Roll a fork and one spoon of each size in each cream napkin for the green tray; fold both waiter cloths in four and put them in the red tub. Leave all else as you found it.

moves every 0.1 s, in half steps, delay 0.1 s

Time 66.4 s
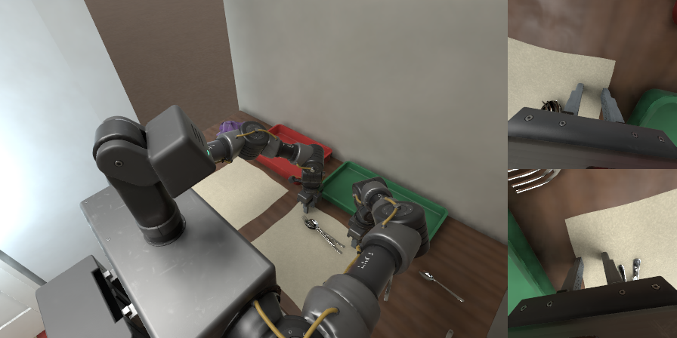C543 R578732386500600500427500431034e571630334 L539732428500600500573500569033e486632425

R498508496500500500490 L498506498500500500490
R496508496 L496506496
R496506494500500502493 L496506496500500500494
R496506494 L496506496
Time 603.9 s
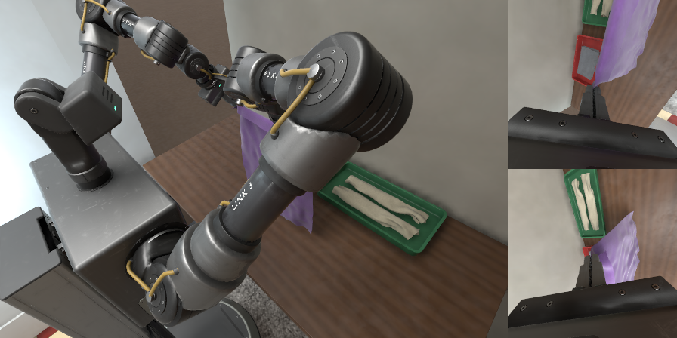C543 R526611395541583538439556444002e523536315 L476611448541583538440556443002e397536451

hold
hold
hold
hold
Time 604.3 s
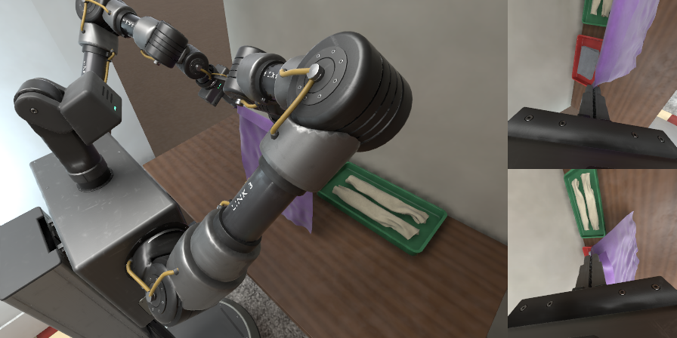C543 R526611395541583538439556444002e523536315 L476611448541583538440556443002e397536451

hold
hold
hold
hold
hold
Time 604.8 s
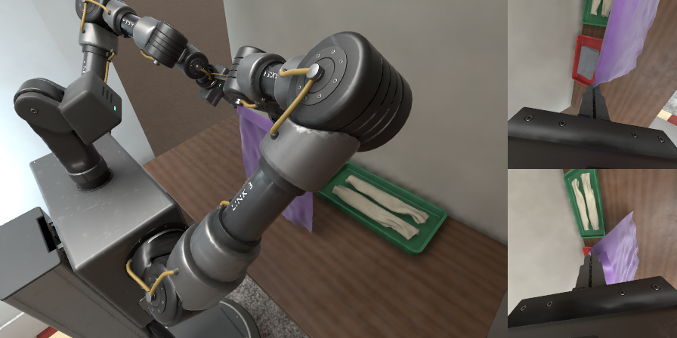C543 R526611395541583538439556444002e523536315 L476611448541583538440556443002e397536451

hold
R500500498 L498500500
R493500490496500502500 L491498493498500502500
R483498483492500507500 L481498483494500506500
R468498468487500513500 L466498468487500513500
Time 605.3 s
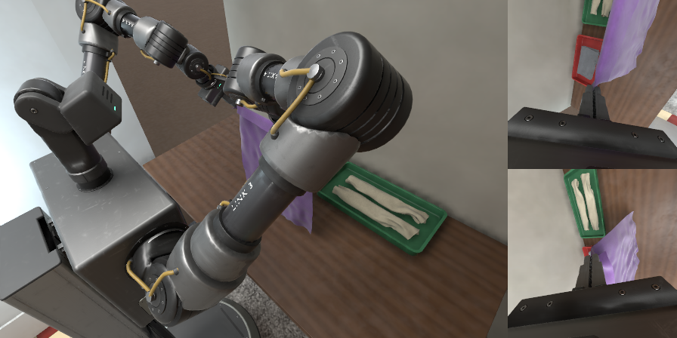C543 R526611394541583538439556443002e523536315 L476611448541583538439556443002e397536451

R453498455483500517500 L453500457483500517500
R444498446480500522500 L444498446480500522500
R440498442478500524500 L440498442478500524500
R440498442478500526500e492490479 L439498440476500526500
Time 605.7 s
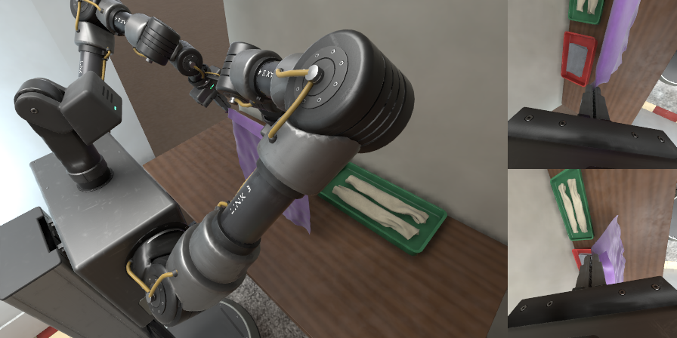C543 R520610388534589531435546439002e522535312 L469610442534589532435546439002e394534451

R437500441476500526500e491490481 L440500442476500526500e480492496
R438500443476500524500 L438500443476500526500e482492495
R438498443476500524500 L438500443478500526500
R440498444476500526500 L440500442476500526500
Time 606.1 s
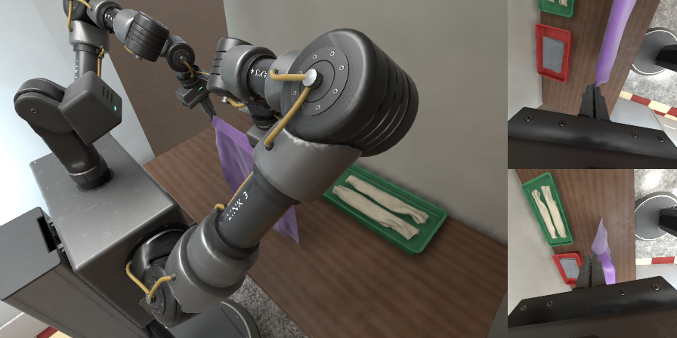C543 R507610376518597516429524434002e521533308 L457610430518597516429524434002e390533450

R442500444476500526500 L442500444476500526500
R446504446474500526500 L444502446474500526500
R446506448474500526500 L446504448474500528500
R444506448474500528500e516514499 L446506448474500528500
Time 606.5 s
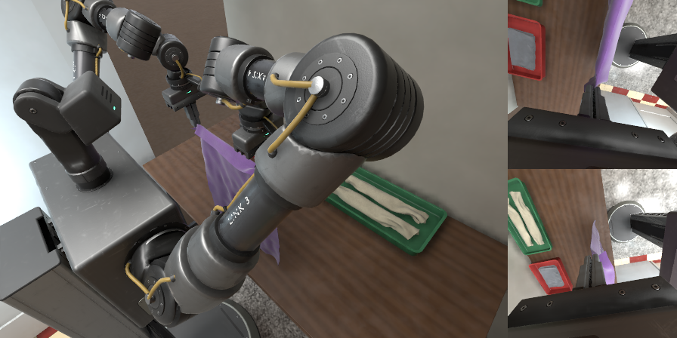C543 R496610366502600502427503432002e522533306 L446610420502600502427503432002e388533451

R444506450474500528500e520518497 L446506450474500528500
R446504450474500528500e524522498 L446506450474500526500
R446506450474500528500e530528504 L446506450474500526500
R450510452476500526500 L448510454476500526500
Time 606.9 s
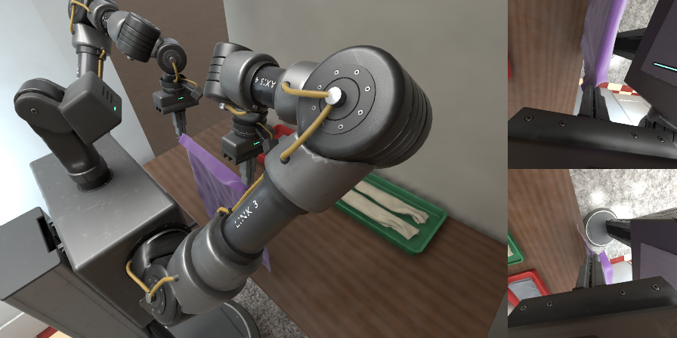C543 R486611357485598486428480433002e525537306 L436611410485598486429479433002e389537455

R453520455478500526500 L453518455478500526500e513536535
R461534463480500522500 L461534463480500522500e519542537
R470548470481500519500 L470548470481500517500
R476560476485500517500 L476562476483500515500
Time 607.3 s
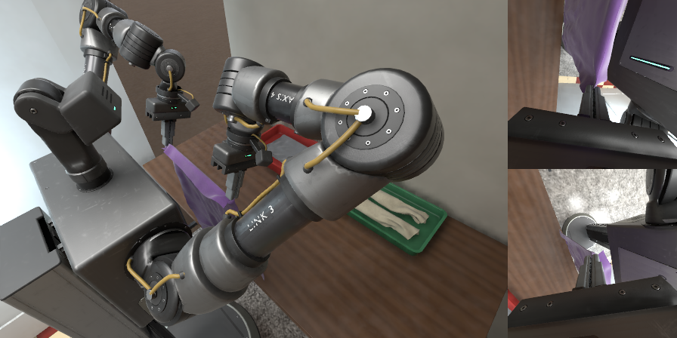C543 R477614348471592473433460437002e532543308 L427614402471592473433460437002e391543461

R479568482487500515500 L481568481487500513500
R485572487491500511500 L485572487491500511500
R489576489494500506500 L489576491492500507500
R495580492e519544539 L494580494e539546515
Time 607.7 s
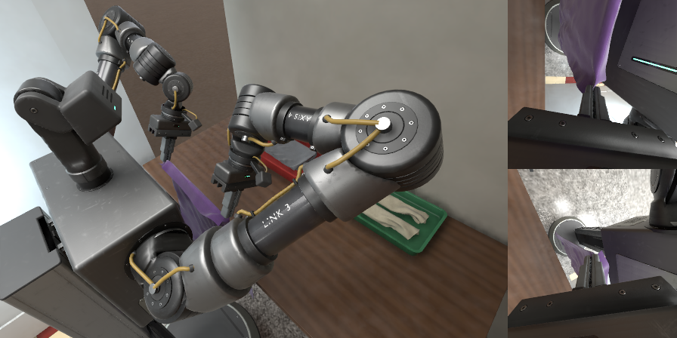C543 R473626345463586465437449441002e539553314 L423626399463586465437449441002e398553468

R498582496e515542539 L498582496
R500584500500500500500e513546543 L500584498
R500584500e513552545 L500584500
R500584500 L500584502
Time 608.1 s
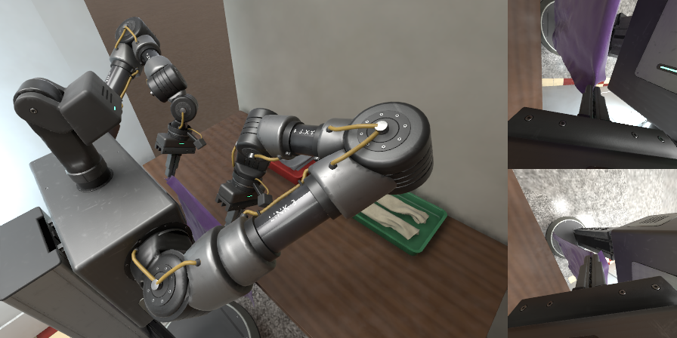C543 R473642344462585464438447442002e543562322 L422642398462585463438447442002e406562471

R500582500 L500582502
R500582500 L500584500
R500582500 L500582500
R502582500 L502580502
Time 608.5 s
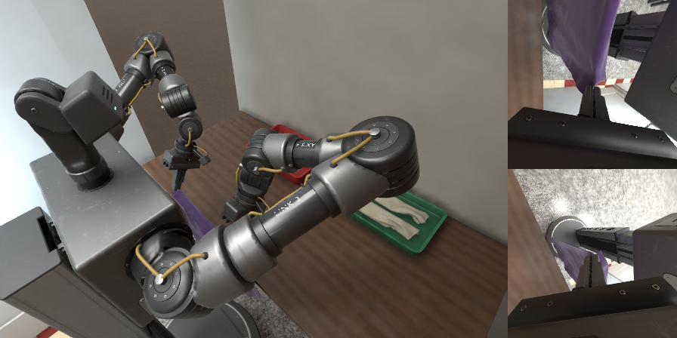C543 R473658344461585464438447442002e545574330 L422658398461585463438447442002e414574473

R504580502 L502580504502500500500e534560501
R508578505502500498500 L507578508504500498500
R513574511504500496500e498550526 L511574509504500496500
R515570513506500494500 L517570513504500494500
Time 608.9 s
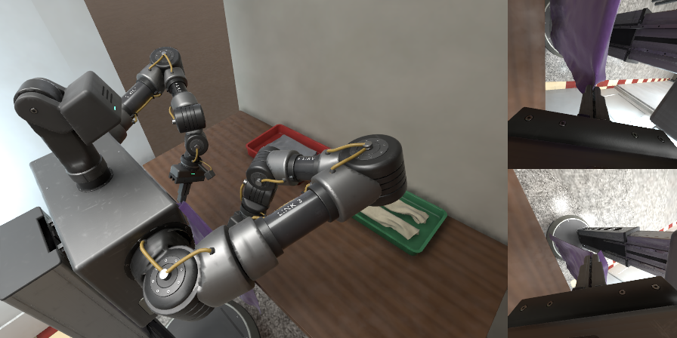C543 R473673345461585464438447442002e547587336 L423673398461585464438447442002e421586473

R515568515506500494500 L515568517506500494500
R515568517506500494500 L515568519506500496500
R519568517506500496500 L517568517506500496500
R521566518506500494500 L521566518506500494500
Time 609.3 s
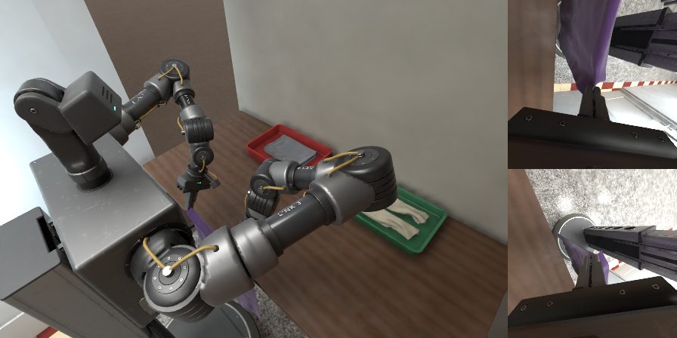C543 R476686347464587466436451441002e547596340 L426686401465587466436451440002e424596473

R524558520506500494500 L524558520506500494500e510534495
R515538515 L515538515506500496500
R507516508 L507516508
hold
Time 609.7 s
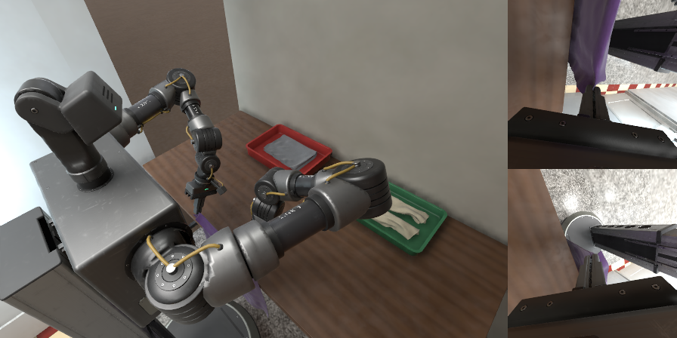C543 R480696351467589469435455439002e547604342 L430696404467589469435455439002e426604472

hold
hold
hold
R515516515504500496500 L515516515502500496500
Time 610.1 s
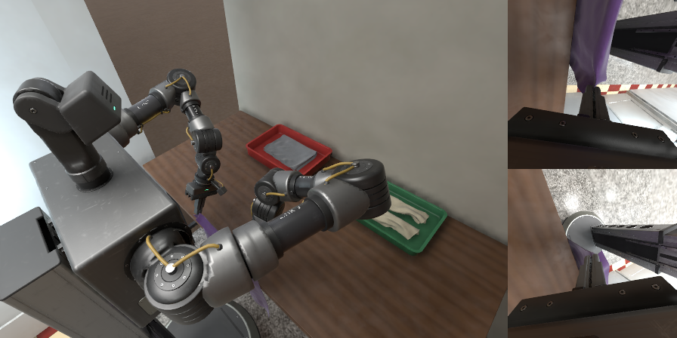C543 R480697351468590469435455439002e547604342 L430697405467590470435456439002e426604472

R530532530507500491500 L530530528505500492500
R543542541511500489500 L541542539507500489500
R545540543511500489500e498508506 L545540543509500489500
R545540543511500489500 L545540543511500489500
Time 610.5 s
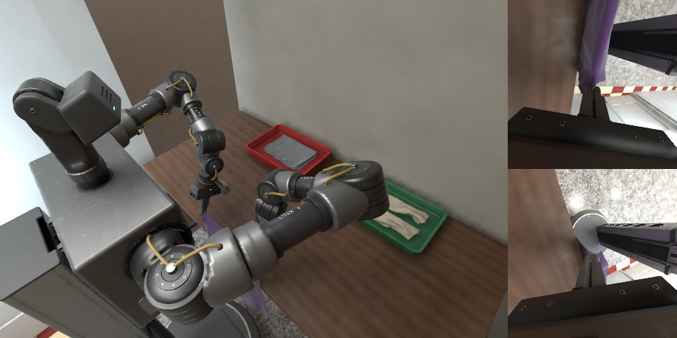C543 R484702355471592473433460437002e546606342 L434702409471592472433460438002e426606472

R545540543511500489500 L545540543511500487500
R543538543511500489500 L543538543511500487500
R545534543511500489500 L545536545511498489500
R547528545509500489500 L547528545509498489500e510502495
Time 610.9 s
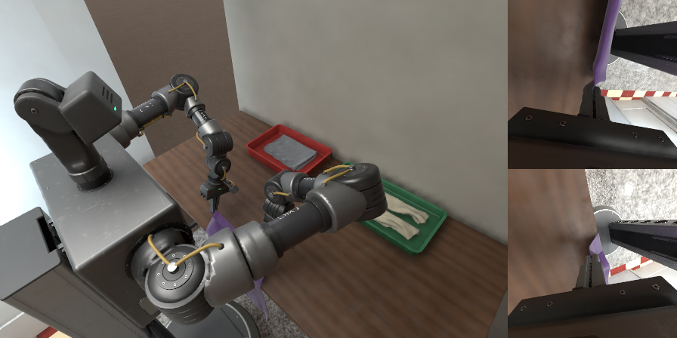C543 R493709363477595479431469435002e546608343 L443709417478595478430469435002e427609472

R550520546509500489500 L550520546509500491500
R552512548507500489500 L552512548509500491500
R552508548507500491500 L552508550509500491500
R554506550507500491500e495492512 L552506550507500491500
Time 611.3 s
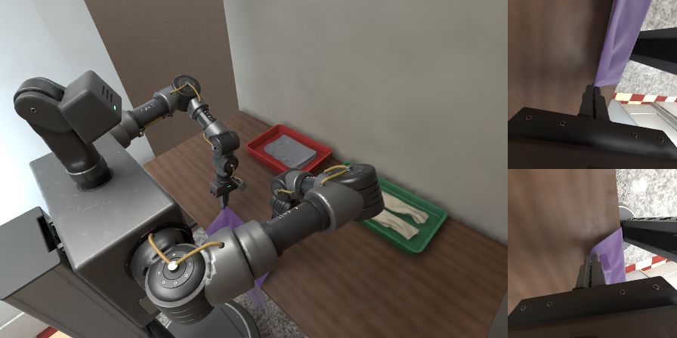C543 R502714372483597484429477433002e545609345 L452714425483597484429476433002e429609471

R554504552507500491500 L554504552507500491500
R554504552507500491500 L554504550507500491500
R552504548507500491500 L552504550507500491500
R554504548509500491500 L552504548507500491500
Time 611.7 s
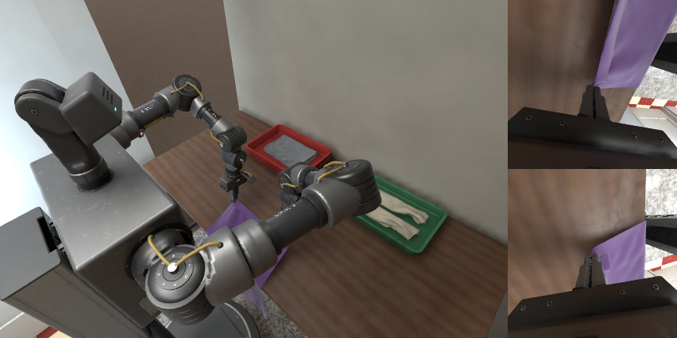C543 R512715381488599488428483433002e544608347 L462715435488599488428483432002e430608470

R552502548509500491500e491496511 L552502548507500491500
R550498546509500491500e491490513 L550498546509500491500
R547496545507500491500 L548496547509500491500
R547492545509500491500 L545492545509500491500
